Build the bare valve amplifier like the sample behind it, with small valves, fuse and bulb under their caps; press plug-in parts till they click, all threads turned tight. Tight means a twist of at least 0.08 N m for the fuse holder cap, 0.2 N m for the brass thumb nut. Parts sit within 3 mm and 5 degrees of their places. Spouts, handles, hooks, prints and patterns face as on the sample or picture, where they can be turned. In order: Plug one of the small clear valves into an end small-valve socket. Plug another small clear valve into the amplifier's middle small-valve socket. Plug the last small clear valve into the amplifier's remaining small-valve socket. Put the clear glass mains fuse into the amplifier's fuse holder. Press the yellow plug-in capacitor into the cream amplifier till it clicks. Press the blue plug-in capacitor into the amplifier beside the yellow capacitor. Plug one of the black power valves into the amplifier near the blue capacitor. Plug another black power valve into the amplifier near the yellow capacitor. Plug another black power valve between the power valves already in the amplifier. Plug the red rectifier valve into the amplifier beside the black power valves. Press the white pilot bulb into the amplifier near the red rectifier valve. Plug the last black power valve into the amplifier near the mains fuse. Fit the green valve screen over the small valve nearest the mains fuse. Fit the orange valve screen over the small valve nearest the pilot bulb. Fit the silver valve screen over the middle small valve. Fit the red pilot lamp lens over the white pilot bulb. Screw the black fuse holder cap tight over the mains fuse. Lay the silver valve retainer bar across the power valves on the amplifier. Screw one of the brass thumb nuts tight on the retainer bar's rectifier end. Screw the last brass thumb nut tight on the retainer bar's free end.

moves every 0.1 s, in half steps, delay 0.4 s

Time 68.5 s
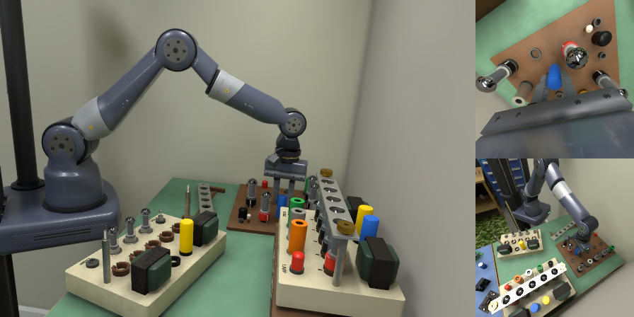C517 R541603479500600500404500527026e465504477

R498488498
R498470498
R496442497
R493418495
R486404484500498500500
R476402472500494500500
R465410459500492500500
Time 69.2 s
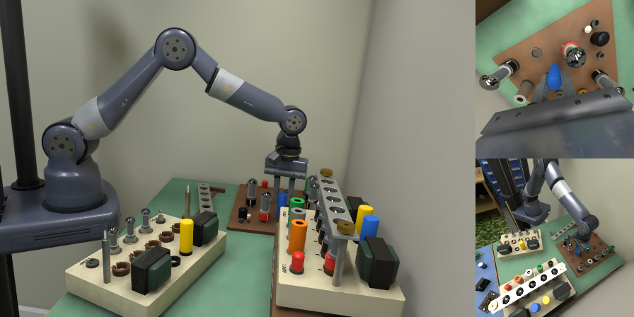C517 R541600479500600500404500527025e464503477

R457422448500490502500
R448434438500488502500
R443448432500486500500
R439460427500486500500
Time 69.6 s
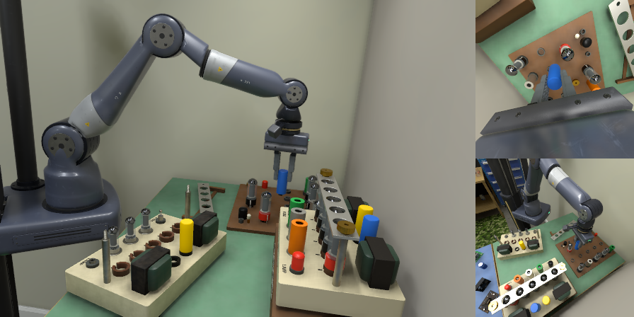C517 R538580475501600500403501525025e457495476

R434466422500486500500
R434472422498486500500
R434476420498486502500
R434478420500486502500
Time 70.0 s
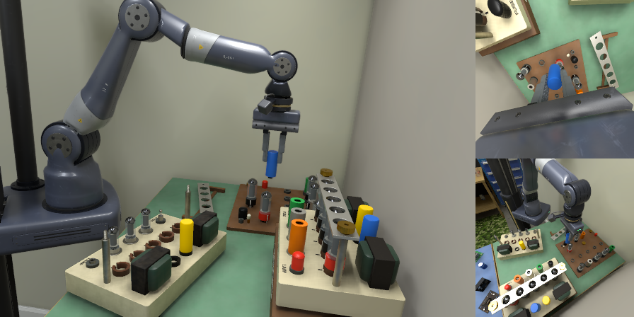C517 R528566463500600500401500516025e445487471

R434478420500486500500
R434478420498486500500
R436478423498488502500
R436482423500488502500
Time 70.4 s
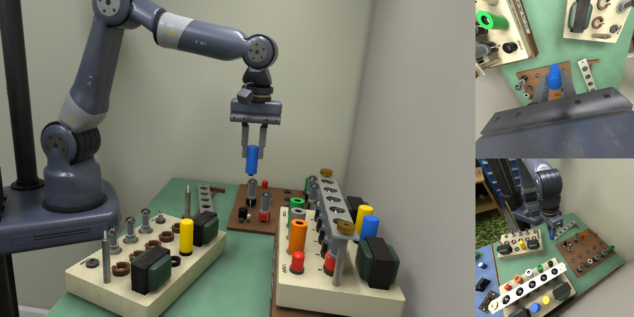C517 R514559445500600500400500506025e433481466

R434492422500486500500
R436510423500486500500
R440532425498486502500
R450556437498486502500
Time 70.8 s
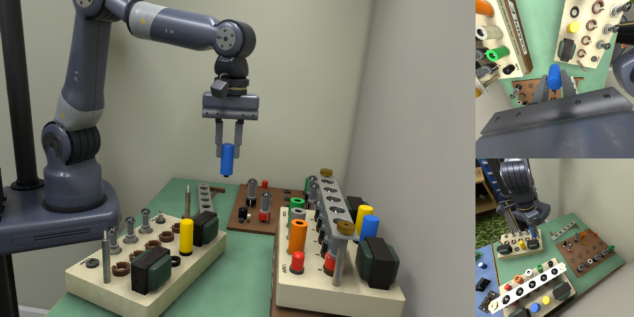C517 R499555427500600500400500495025e424478463

R460574452500488500500
R470588466500490500500
R481596479498492500500
R489592488
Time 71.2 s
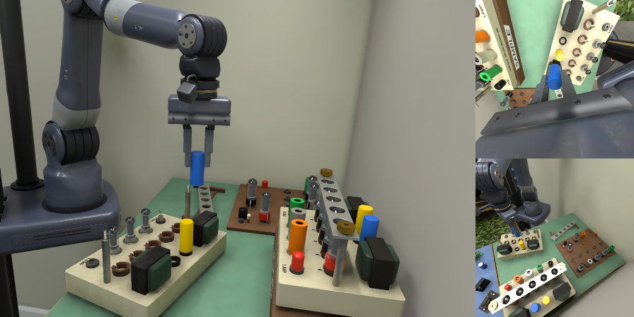C517 R485557410500600500401500485025e419478460

R495574495500498500500
R498546500
R500520502
hold
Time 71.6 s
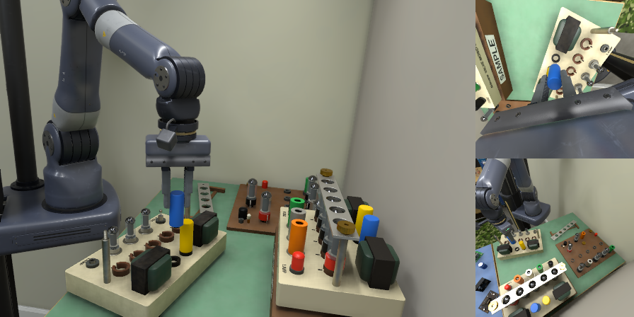C517 R479576402500600500403500477025e422480454

R500498500
hold
hold
hold
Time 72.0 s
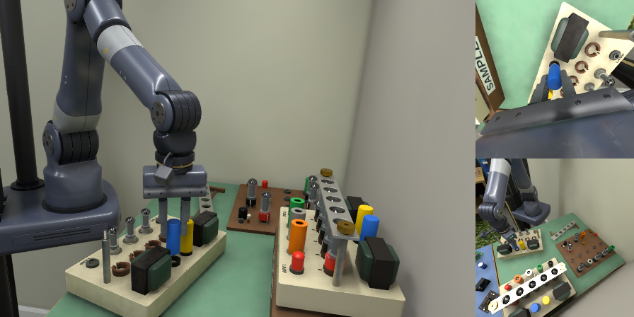C517 R478587401500600500403500476025e425482450

R500500502
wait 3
R500508502
R502516502
R502518502
R500518502
R498518500
